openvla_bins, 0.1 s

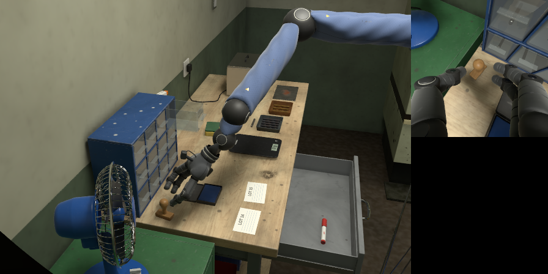R -110 195 1394, -65 72 25, -18 -47 86, 57, tips 0 -40 176, 15 39 178, -15 39 178. Camera 1835, -1 -88 -48

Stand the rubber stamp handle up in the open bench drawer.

123 134 130 128 128 128 81 128 129 128 128 127 128 128 127 128
